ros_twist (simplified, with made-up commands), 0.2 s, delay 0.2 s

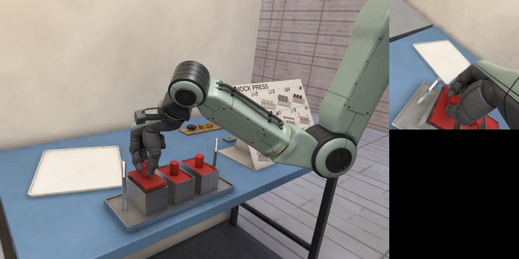R 396 380 118, 2 1 -100, 100 1 2, 13, tips 20 40 148, 30 71 149, 7 73 149, -14 52 67. Base. Camera -175 680 448, 75 -58 -33, -59 -80 6

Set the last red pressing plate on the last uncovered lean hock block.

twist: {linear: {x: 0.017, y: -0.011, z: -0.018}, angular: {x: 0.00, y: 0.00, z: -0.05}}
gripper: {position: 0.000}
thumb: {thumb_x: 0.000, thumb_y: 0.000, thumb_z: 0.000}
index: {index_x: 0.000, index_y: 0.000, index_z: 0.000}
middle: {middle_x: 0.000, middle_y: 0.000, middle_z: 0.000}
ring: {ring_x: 0.000, ring_y: 0.000, ring_z: 0.000}
cmd_vel: {linear: {x: 0.000, y: 0.000}, angular: {z: 0.00}}
